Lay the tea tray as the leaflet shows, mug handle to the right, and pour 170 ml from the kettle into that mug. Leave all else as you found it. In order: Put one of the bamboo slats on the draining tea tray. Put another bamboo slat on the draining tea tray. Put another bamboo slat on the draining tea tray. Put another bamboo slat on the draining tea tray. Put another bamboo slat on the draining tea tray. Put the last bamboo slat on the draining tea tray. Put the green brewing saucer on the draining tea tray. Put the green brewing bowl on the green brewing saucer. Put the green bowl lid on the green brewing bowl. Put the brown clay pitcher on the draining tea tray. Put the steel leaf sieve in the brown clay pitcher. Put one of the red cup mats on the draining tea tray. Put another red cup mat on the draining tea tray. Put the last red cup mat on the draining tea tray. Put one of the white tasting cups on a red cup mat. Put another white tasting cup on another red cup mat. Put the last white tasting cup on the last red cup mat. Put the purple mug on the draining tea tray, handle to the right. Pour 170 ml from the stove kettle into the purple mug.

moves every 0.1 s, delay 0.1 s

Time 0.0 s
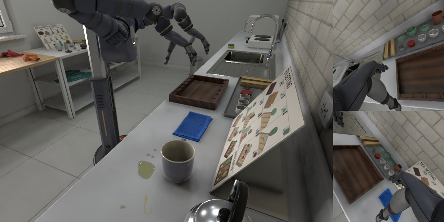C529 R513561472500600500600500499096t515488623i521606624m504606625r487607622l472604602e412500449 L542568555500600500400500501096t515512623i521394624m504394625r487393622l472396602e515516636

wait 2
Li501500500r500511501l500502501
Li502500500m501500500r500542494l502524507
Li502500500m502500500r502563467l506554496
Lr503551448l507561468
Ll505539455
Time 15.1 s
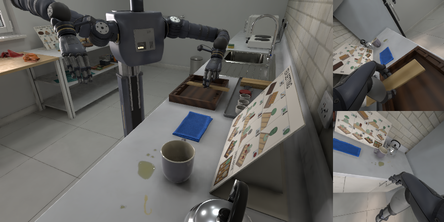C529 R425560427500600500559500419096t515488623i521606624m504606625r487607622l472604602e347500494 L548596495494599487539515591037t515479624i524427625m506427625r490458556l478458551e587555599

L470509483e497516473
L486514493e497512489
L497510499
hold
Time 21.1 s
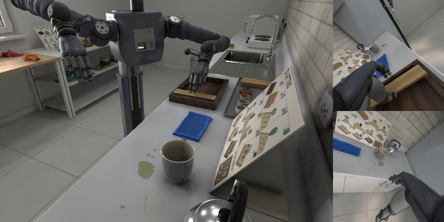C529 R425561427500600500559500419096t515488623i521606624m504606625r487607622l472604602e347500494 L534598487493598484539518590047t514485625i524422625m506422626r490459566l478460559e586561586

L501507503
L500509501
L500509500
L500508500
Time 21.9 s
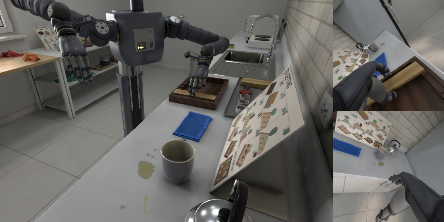C529 R425560427500600500559500419096t515488623i521606624m504606625r487607622l472604602e347500494 L534603488493598484539518590047t514485625i524422625m506422626r490459566l478460559e585563587

L499500498
hold
L500499499
hold
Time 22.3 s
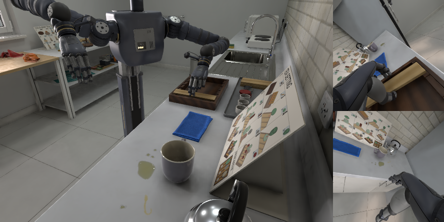C529 R425561427500600500559500419096t515488623i521606624m504606625r487607622l472604602e347500494 L533603487493598484539517590047t514485625i524422625m506422626r490459566l478460559e585563586

L500497501
L500494502
L501493502
L501494501
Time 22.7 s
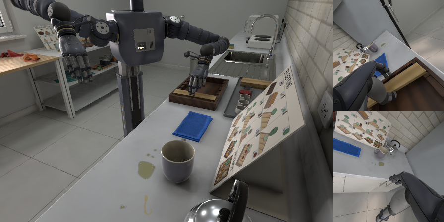C529 R425561427500600500559500419096t515488623i521606624m504606625r487607622l472604602e347500494 L533601487493598484539518590047t514485625i524422625m506422626r490459566l478460559e586563586

L500496501
hold
hold
hold
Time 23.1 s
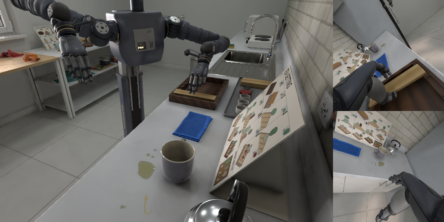C529 R425561427500600500559500419096t515488623i521606624m504606625r487607622l472604602e347500494 L534599488493598484539518590047t514485625i524422625m506422626r490459566l478460559e586562586

L501496500
L501493500
L501496502
L501502504
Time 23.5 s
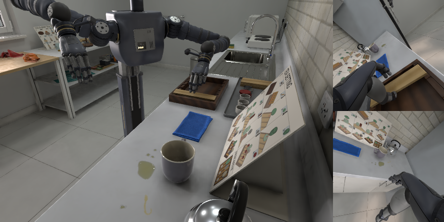C529 R425561427500600500559500419096t515488623i521606624m504606625r487607622l472604602e347500494 L534598488493598484539518590047t514485625i524422625m506422626r490459566l478460559e586561586

L501507503
L501509501
L500509500
L500508500
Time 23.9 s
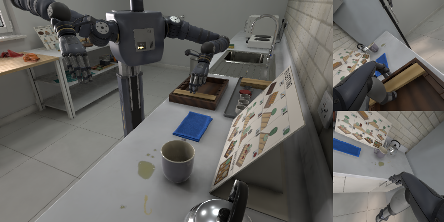C529 R425560427500600500559500419096t515488623i521606624m504606625r487607622l472604602e347500494 L534600489493598484539518590047t514485625i524422625m506422626r490459566l478460559e586562588

L499505498
L498502497
L498501497
L499500497
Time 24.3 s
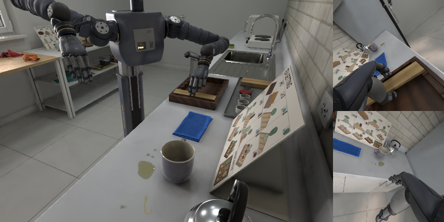C529 R425560427500600500559500419096t515488623i521606624m504606625r487607622l472604602e347500494 L534603488493598484539518590047t514485625i524422625m506422626r490459566l478460559e585563587

hold
L499499499
hold
hold
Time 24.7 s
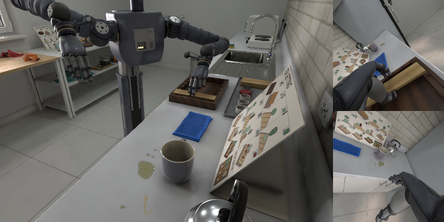C529 R425561427500600500559500419096t515488623i521606624m504606625r487607622l472604602e347500494 L533603487493598484539517590047t514485625i524422625m506422626r490459566l478460559e585564586

L501497500
L501495501
L501493502
L500493502
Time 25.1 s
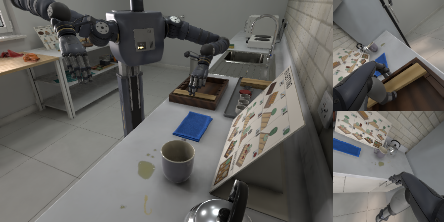C529 R425561427500600500559500419096t515488623i521606624m504606625r487607622l472604602e347500494 L534601487493598484539517590047t514485625i524422625m506422626r490459566l478460559e585563586

L500496501
hold
hold
L501494500e502493499
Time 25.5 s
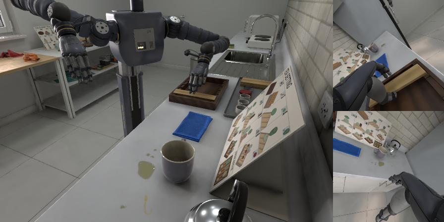C529 R425561427500600500559500419096t515488623i521606624m504606625r487607622l472604602e347500494 L534600487493598484539517590047t514485625i524422625m506422626r490459566l478460559e586562586

L501491500
L500499500
L500510500
L500513499
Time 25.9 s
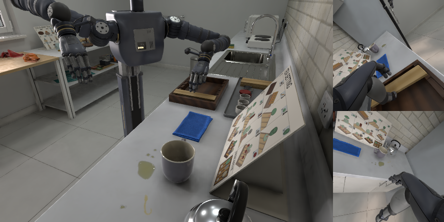C529 R425561427500600500559500419096t515488623i521606624m504606625r487607622l472604602e347500494 L534598487493598484539517590047t514485625i524422625m506422626r490459566l478460559e586560586

L500510499
L499505498
L498502496
L498500496
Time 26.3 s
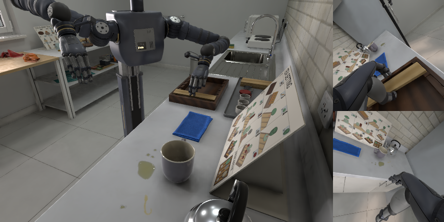C529 R425560427500600500559500419096t515488623i521606624m504606625r487607622l472604602e347500494 L534602487493598484539518590047t514485625i524422625m506422626r490459566l478460559e586562586

L498500496
L499500497
L499500498
hold
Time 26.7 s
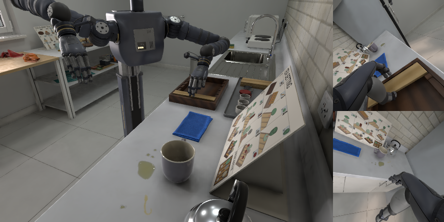C529 R425561427500600500559500419096t515488623i521606624m504606625r487607622l472604602e347500494 L533602485493598484539517590047t515485625i524422625m506422626r490459566l478460559e585563584

L500499500
L500497501
L501494502
L501493502
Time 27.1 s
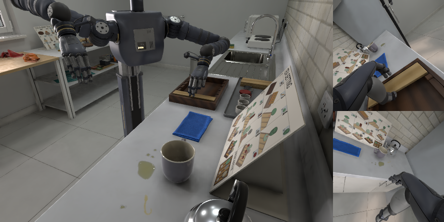C529 R425561427500600500559500419096t515488623i521606624m504606625r487607622l472604602e347500494 L533602485493598484539517590047t515485625i524422625m506422626r490459566l478460559e585563584

L501493501
hold
hold
hold
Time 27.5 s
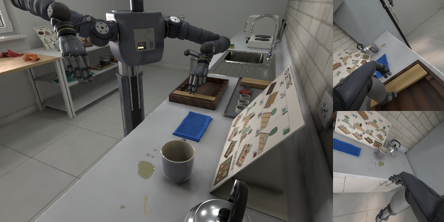C529 R425561427500600500559500419096t515488623i521606624m504606625r487607622l472604602e347500494 L533599486493598484539518590047t515485625i524422625m506422626r490459566l478460559e586562584

L501492501t500503500i499497500m500496500
L506485503
L523487511501500500500
L541494520503500499500i500499500
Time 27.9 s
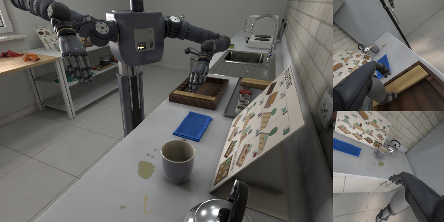C529 R425561427500600500559500419096t515488623i521606624m504606625r487607622l472604602e347500494 L534596486493598484539518590052t514486625i523420625m506419626r490459566l478460559e586560585

L554498526503500499500
L559501528503500499500
L561502528503500499500
L560501528503500499500
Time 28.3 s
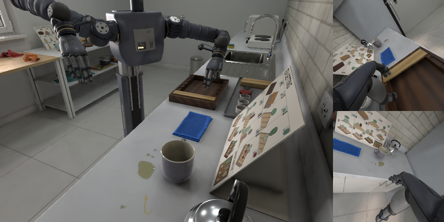C529 R425560427500600500559500419096t515488623i521606624m504606625r487607622l472604602e347500494 L556595497494599488539513591054t514487625i523419625m506418626r490459566l478460559e586553601

L560501528503500499500
L560502528503501498500
L560502528503501498500
L560502528503500498500e498494508
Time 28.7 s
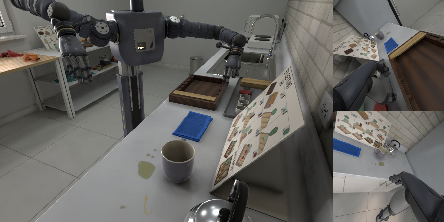C529 R425561427500600500559500419096t515488623i521606624m504606625r487607622l472604602e347500494 L582595510496600492540509591054t514487625i523419625m506418626r490459566l478460559e584549612

L560501528503500498500e500495502
L560501528503500499500e501499497
L560501528503500499500e503501491
L559502527503500498500
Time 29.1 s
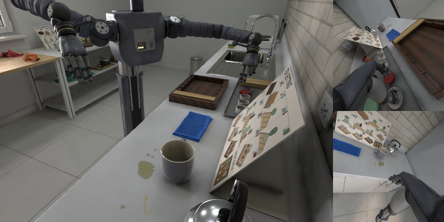C529 R425560427500600500559500419096t515488623i521606624m504606625r487607622l472604602e347500494 L608596523497600496540505592054t514487625i523419625m506418626r490459566l478460559e584547614

L556504526503500498500
L550506523503500498500
L531511514
L513515506
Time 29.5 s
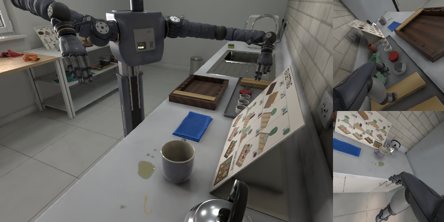C529 R425560427500600500559500419096t515488623i521606624m504606625r487607622l472604602e347500494 L632597535499600499540501592054t514487625i523419625m506418626r490459566l478460559e586549606

L504511502
hold
hold
hold
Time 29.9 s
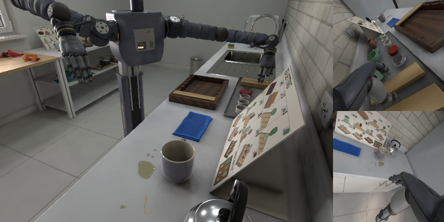C529 R425560427500600500559500419096t515488623i521606624m504606625r487607622l472604602e347500494 L636602536500600500540500592054t514487625i523419625m506418626r490459566l478460559e586551603

L500506498
L500512496t501496500i500504500m500505500
L499514497t501488500i500512500m500513500
L500512499i500512500
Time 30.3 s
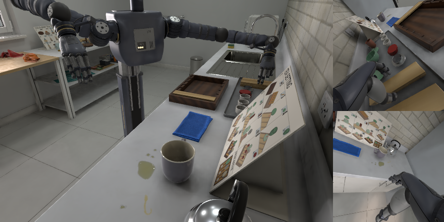C529 R425561427500600500559500419096t515488623i521606624m504606625r487607622l472604602e347500494 L636604535500600500540500592052t515487625i523420625m506419626r490459566l478460559e586552602

L500506500t500496499i500502500m500502499
Lt500491498i500502499m500502498r500500499l501500499
Lt501482495i499505498m500506497r500500497l501500497
L500501500t502479495i499509498m500509497
